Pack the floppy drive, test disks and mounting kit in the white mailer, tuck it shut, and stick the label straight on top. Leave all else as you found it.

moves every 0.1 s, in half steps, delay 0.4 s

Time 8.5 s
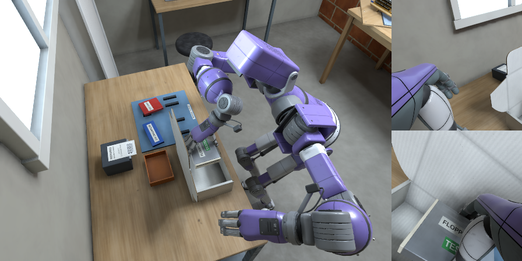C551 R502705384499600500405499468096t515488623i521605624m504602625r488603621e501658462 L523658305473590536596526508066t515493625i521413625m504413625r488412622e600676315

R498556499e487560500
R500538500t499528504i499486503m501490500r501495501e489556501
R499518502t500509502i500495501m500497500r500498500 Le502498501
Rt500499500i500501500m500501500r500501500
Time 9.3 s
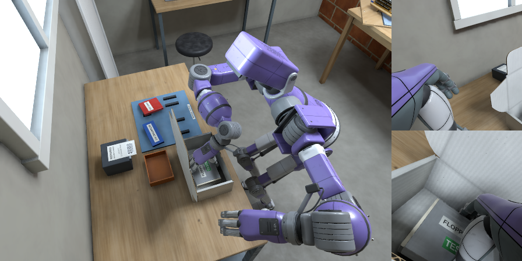C551 R501727380499600499405498468096t515487623i521605624m504603625r488603621e499673459 L523658305473589536596526508066t515493625i521413625m504413625r488412622e600676315

Ri500503497r500501500
Rt500501500i500503497
hold
Rt499500500i500500501m500504498r500504498
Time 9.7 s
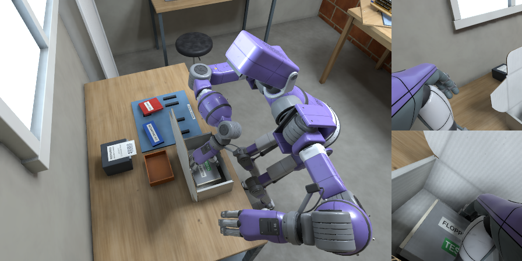C551 R501727380498600499405498468096t515485621i521607623m504605625r488606621e499673459 L523658305473590536596526508066t515493625i521413625m504413625r488412622e600676315

Rt500499500r500504499
hold
Ri500499500
hold
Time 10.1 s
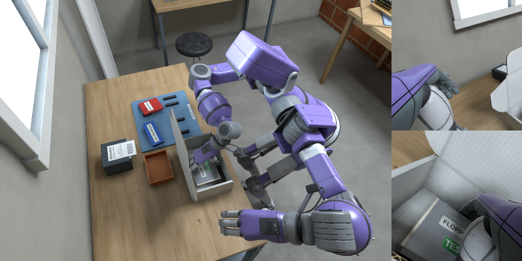C551 R501727380499600499405498468096t515486622i521610621m504606625r488607621e499673459 L523658305473590536596526508066t515493625i521413625m504413625r488412622e600676315

R500492500
R502454501500502500500
R505414504501502498500
R507402512502502499500e513424512
